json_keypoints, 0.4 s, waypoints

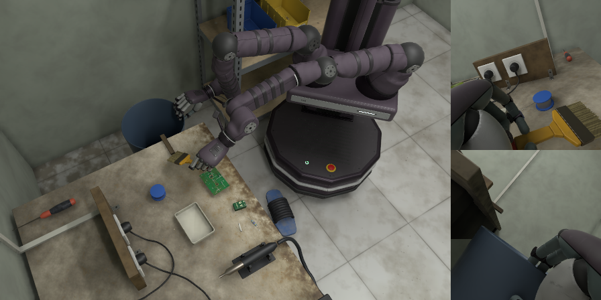R 330 -653 571, 55 -50 -67, 50 -45 74, 6, tips 16 28 139, 21 52 139, 4 46 140, -12 48 136, -28 69 120. L 634 -478 732, 10 -40 -91, -88 38 -27, 4, tips 17 -27 122, 17 -55 124, 7 -38 65, -10 -36 57, -23 -36 52. Camera 1314 -188 1965, -52 -14 -84, -26 97 0
{"right": {"points": [263.9, -593.0, 651.1, 323.6, -647.1, 561.3, 336.5, -658.7, 580.5], "thumb": [15.7, 28.4, 139.0], "index": [20.9, 52.2, 138.9], "middle": [4.1, 46.3, 139.8], "ring": [-12.0, 48.1, 135.7], "little": [-28.0, 69.0, 120.4]}, "left": {"points": [621.6, -429.2, 841.1, 623.3, -473.0, 728.7, 644.6, -482.2, 735.2], "thumb": [17.4, -27.2, 121.8], "index": [16.7, -54.9, 123.7], "middle": [6.9, -37.7, 65.1], "ring": [-9.6, -36.3, 57.0], "little": [-23.3, -36.0, 52.1]}}

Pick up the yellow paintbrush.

{"right": {"points": [275.7, -584.6, 659.8, 340.0, -639.0, 573.7, 350.1, -647.4, 588.9], "thumb": [17.4, 52.5, 131.0], "index": [20.3, 44.7, 136.4], "middle": [4.4, 41.3, 136.7], "ring": [-11.4, 44.6, 134.0], "little": [-27.1, 69.3, 120.1]}, "left": {"points": [625.4, -428.5, 841.7, 631.0, -473.5, 730.2, 648.6, -481.1, 735.9], "thumb": [17.3, -33.2, 118.8], "index": [18.4, -45.8, 118.4], "middle": [6.9, -37.7, 65.0], "ring": [-9.7, -36.4, 56.9], "little": [-23.3, -36.0, 52.2]}}
